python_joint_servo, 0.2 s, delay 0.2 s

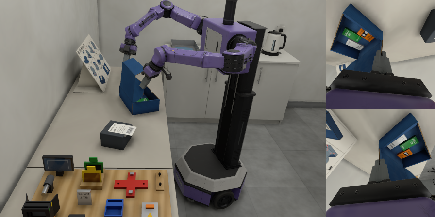R joints 116 39 52 89 -47 -51 -15, 618 -154 191, 29 37 -88, -88 47 -9, 2. L joints 98 53 79 103 -74 -66 20, 582 162 191, 37 -30 -88, 75 66 9, 2. Torso joints 750. Base. Camera 920 1481 793, -29 -83 -47, -95 30 6
right.servo_j([2.026, 0.687, 0.907, 1.554, -0.813, -0.887, -0.264])
right.gripper.move(0.002)
left.servo_j([1.711, 0.917, 1.372, 1.795, -1.297, -1.156, 0.345])
left.gripper.move(0.002)
torso.move(0.750)
base.move(0.000, 0.000, 0.000)

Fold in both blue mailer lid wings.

right.servo_j([2.255, 0.586, 0.644, 1.798, -1.173, -0.576, 0.413])
right.gripper.move(0.000)
left.servo_j([1.769, 0.891, 1.289, 1.972, -1.602, -1.196, 1.042])
left.gripper.move(0.000)
torso.move(0.749)
